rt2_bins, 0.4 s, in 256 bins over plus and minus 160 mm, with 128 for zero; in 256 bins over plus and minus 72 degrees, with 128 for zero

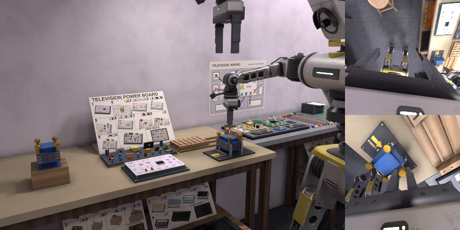R 220 -496 142, 0 0 -100, -17 -99 0, 19. L 440 10 492, 0 0 -100, 0 -100 0, 110. Base. Camera 746 800 489, -18 -96 -22, -98 19 -2

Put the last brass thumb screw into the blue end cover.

0 129 128 120 128 128 128 231 128 128 128 128 128 128 0 128 128 128
